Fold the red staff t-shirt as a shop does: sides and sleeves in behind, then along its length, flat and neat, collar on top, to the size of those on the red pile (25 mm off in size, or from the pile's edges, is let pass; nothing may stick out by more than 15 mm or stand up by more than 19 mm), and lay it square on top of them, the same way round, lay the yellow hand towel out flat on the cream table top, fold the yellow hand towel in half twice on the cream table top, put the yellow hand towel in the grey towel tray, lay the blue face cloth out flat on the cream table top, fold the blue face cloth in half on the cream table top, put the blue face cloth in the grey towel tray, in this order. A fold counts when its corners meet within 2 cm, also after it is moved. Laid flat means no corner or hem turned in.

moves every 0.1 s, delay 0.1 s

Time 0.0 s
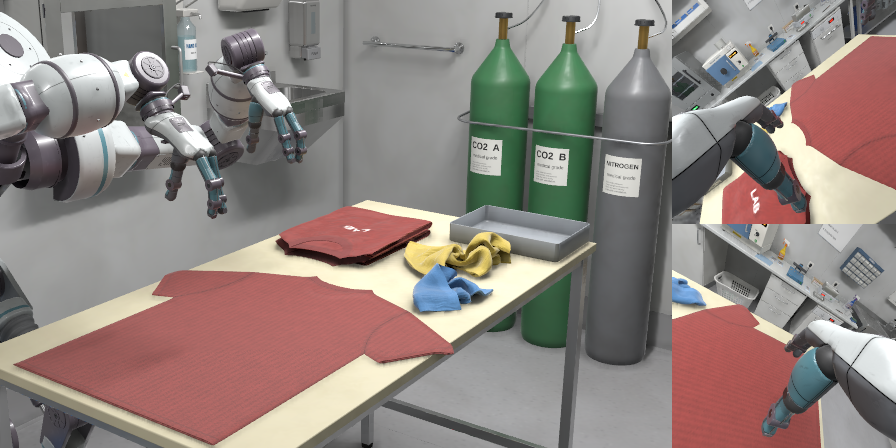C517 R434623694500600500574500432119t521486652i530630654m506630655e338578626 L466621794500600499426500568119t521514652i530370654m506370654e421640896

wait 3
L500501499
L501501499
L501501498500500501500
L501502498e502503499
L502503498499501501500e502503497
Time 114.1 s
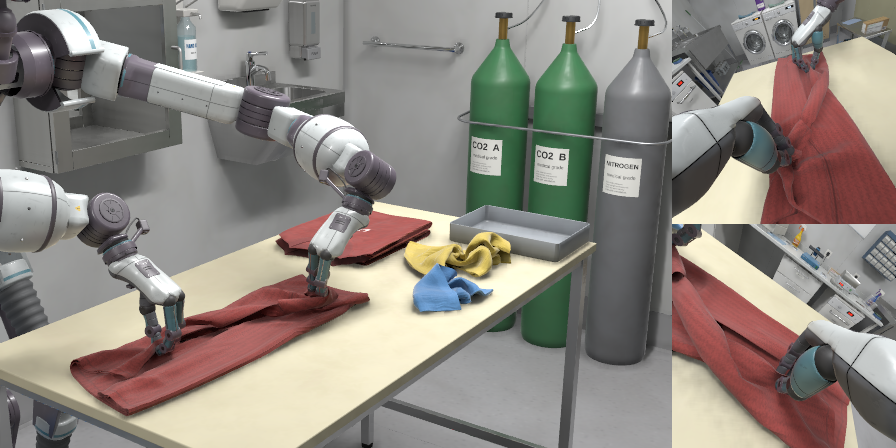C517 R422683663501600501582500442002t521546653i530569655m506569654e305595618 L495674715479597515536493593000t520451654i532440654m506437654e458605821

Rt500506499i500493499m500495500
Rt500503499i500493498m500494499
Rt500510497i500492497m500497498
Rt502521493i499487495m500495497
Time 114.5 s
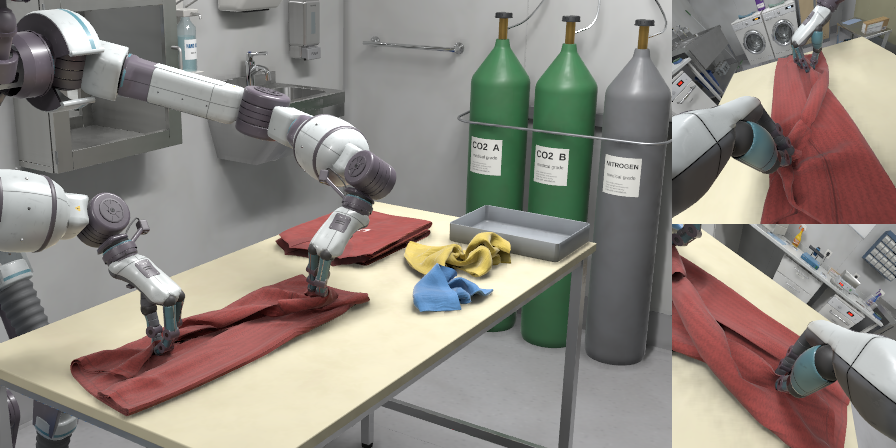C517 R422683663501600501582500442000t521545655i530566656m506565655e305595618 L495674715479597515536493593000t520451654i532440654m506437654e458605821

Rt503531488i499481492m501492495
Rt503533487i498479491
hold
Ri492482492
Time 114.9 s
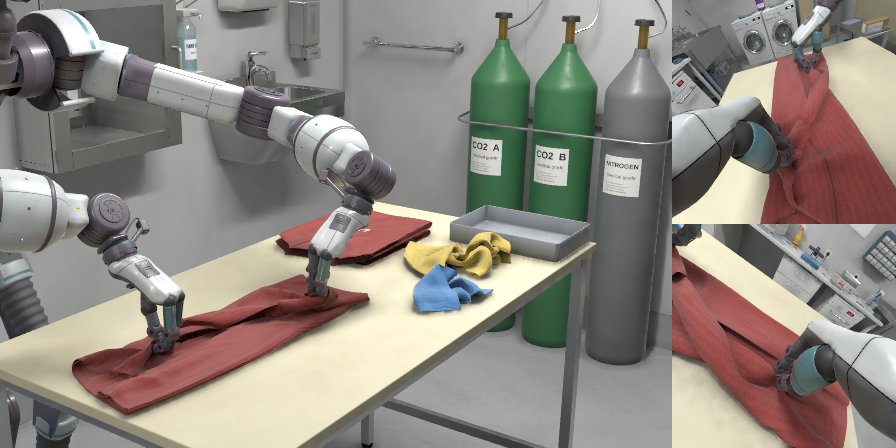C517 R422683663501600501582500442000t522549654i536564655m506563654e305595618 L495674715479597515536493593000t520451654i532440654m506437654e458605821

Rt503529488i490485493
Ri493482492
Ri500479491
hold
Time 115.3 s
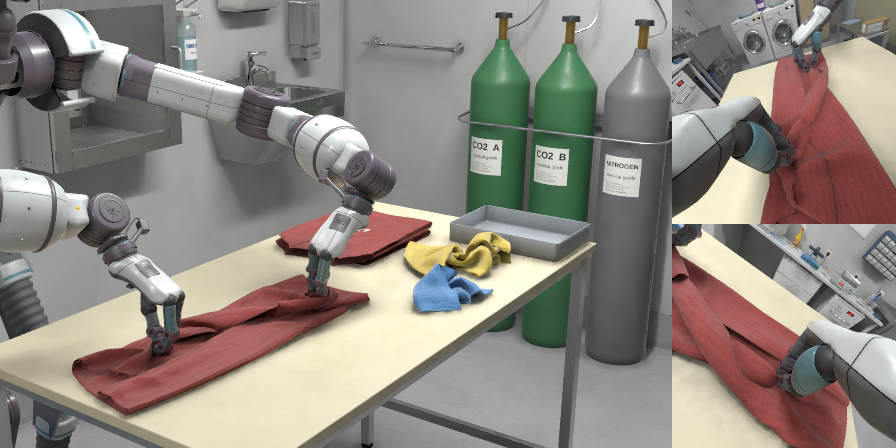C517 R422683663501600501582500442000t517549653i527566655m506564654e305595618 L495674715479597515536493593000t520451654i532440654m506437654e458605821

R500501500t507530488
hold
hold
hold
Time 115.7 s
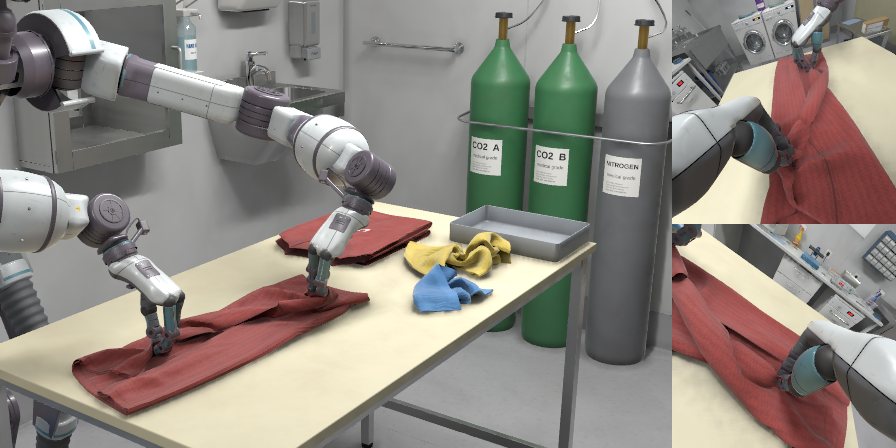C517 R422683663501600501582500442000t518549654i525566655m506564654e305595618 L495674715479597515536493593000t520451654i532440654m506437654e458605821

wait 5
R498497499
R497494498
R495491497499501501500e497492498
R494490497e495491497
R494489497e493492497
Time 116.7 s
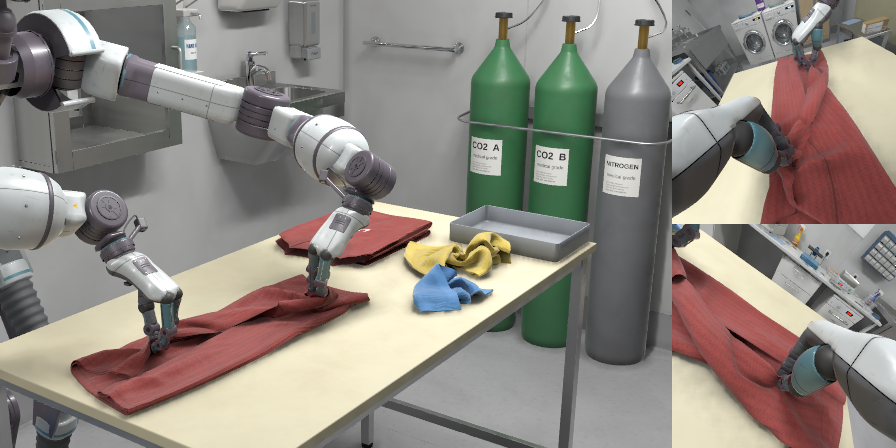C517 R420681662500600500581500442000t518549654i525566655m506564654e304593618 L495674715479597515536493593000t520451654i532440654m506437654e458605821

R494490497e493493497
R495491497
R496493497
R498495498
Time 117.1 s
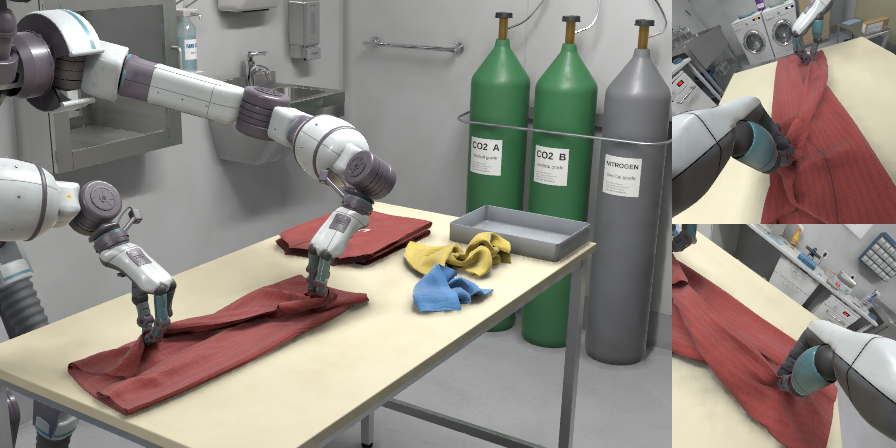C517 R418676660500600500581500442000t518549654i525566655m506564654e301590617 L495674715479597515536493593000t520451654i532440654m506437654e459605821

hold
hold
hold
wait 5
R499499501 L498497501500501500500
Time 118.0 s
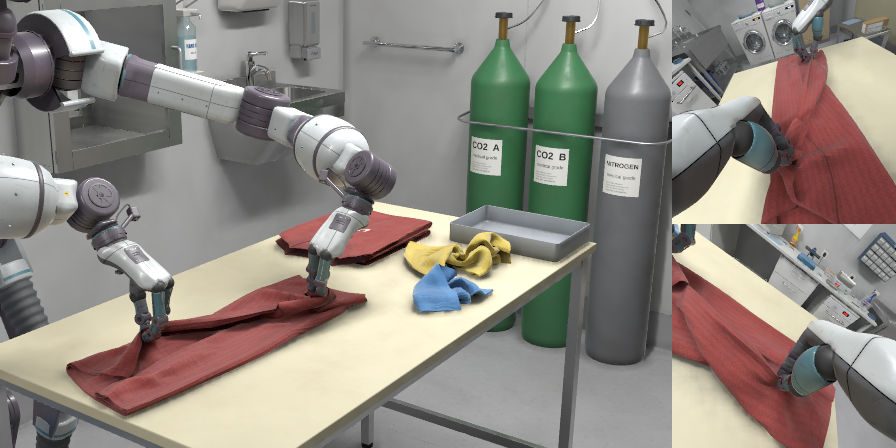C517 R417675660500600500581500442000t518549654i525566655m506564654e300590617 L495674715479597515536493593000t520451654i532440654m506437654e458605821

R497498501 L496494502
R495496501 L492489504499501499500e501492513
R494494501 L488485506498502498500
R493492501 L486481509497502497500
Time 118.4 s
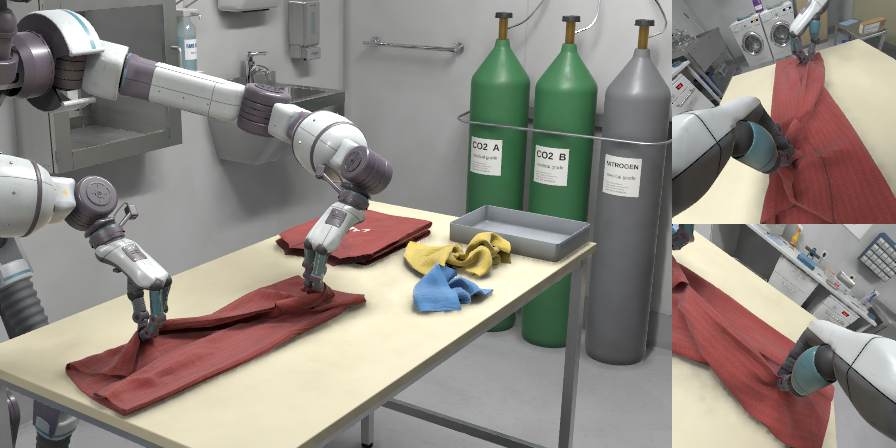C517 R416674660500600500581500442000t518549654i525566655m506564654e299589616 L492671716481597514537494593000t520451654i532440654m506437654e459603824

R492493502 L484480510497503498500
R491493503 L483479511497503498500
R490493503 L482480510497503498500
R490493503 L482482511498503498500
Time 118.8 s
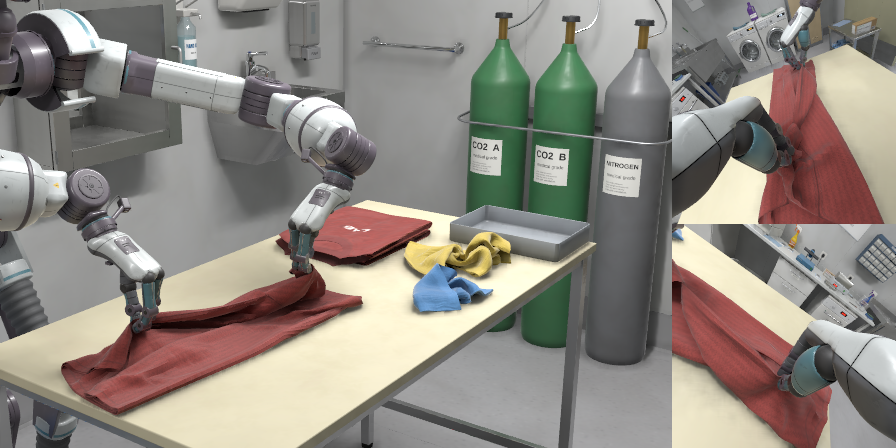C517 R412671662500600500581500442000t518549654i525566655m506564654e295588616 L484661720486599510542496591000t520451654i532440654m506437654e458599837

R491494503 L481485511498503498500e498491522
R491495503 L481488512497502498500e497491523
R491496504 L481489512497502498500
R490496504 L479490513498502498500
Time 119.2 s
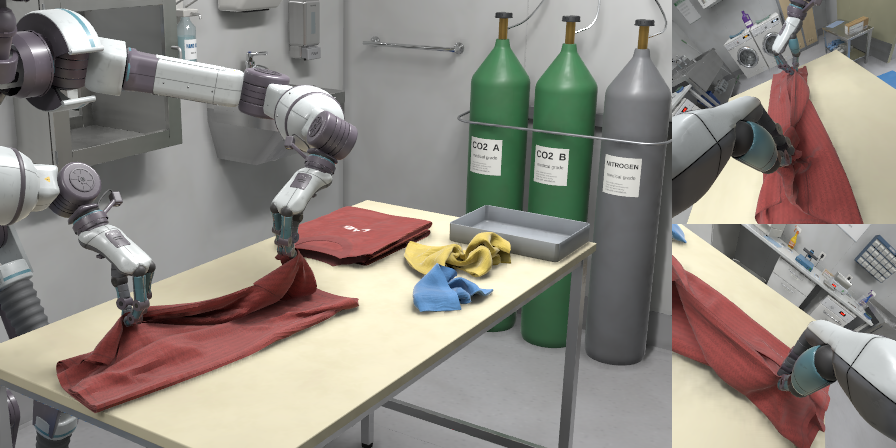C517 R408668662500600500581500442000t518549654i525566655m506564654e293587615 L477656725490599507544498590000t520451653i532440654m506437654e458596845

R489496505 L478491514498503498500
R489496505 L477491515498503498500
R489497505e494496499 L476492515498502498500
R489497506e495496499 L475493516498502498500
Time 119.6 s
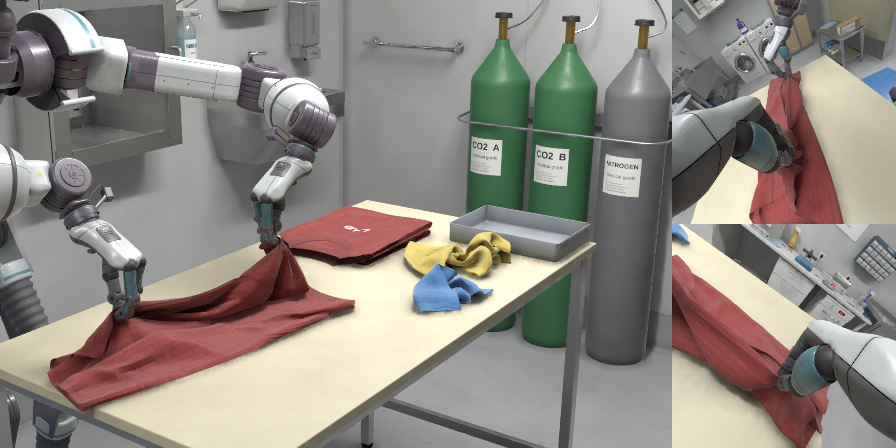C517 R404667665500600500581500442000t518549654i525566655m506564654e289587615 L468652731495600505548499588000t520451653i532440654m506437654e455595855

R489497506e494498499 L475494517497503497500
R488498507e493500499 L476496516497503497500e492493524
R488498506e493500500 L476497516498502498500
R488500506e493500500 L477500516498502498500
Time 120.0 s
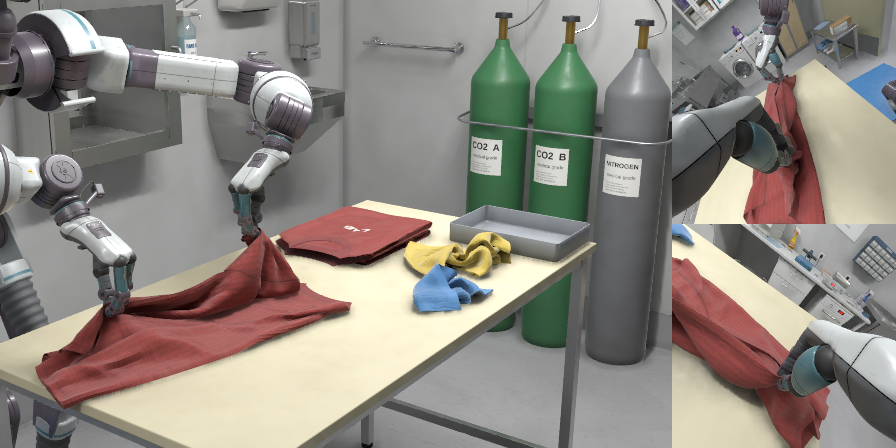C517 R399666668500600500581500442000t518549654i525566655m506564654e287586615 L457649737500600501551500586000t520451653i532440654m506437654e452593866

R488502507e493502500 L477503516498502498500
R487504509500500500500e494503500 L477506516498501498500
R486504509499501499500e492504499 L476508517498501498500
R485505509499500499500e492505500 L476510517498502497500
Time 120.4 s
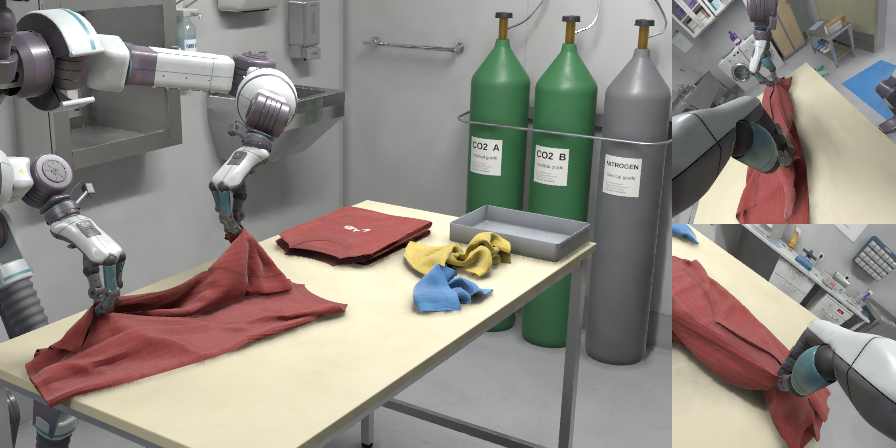C517 R393667671501600499581499442000t518549654i525566655m506564654e284586615 L447651744504600498552500585000t520451653i532440654m506437654e448590875

R485506508499500499500e492505501 L476510516498502497500
R486507509499500499500e493505500 L477512516498501497500
R487507508499500498500e493506501 L479513515498501497500
R488508508e493506500 L481515514498501498500
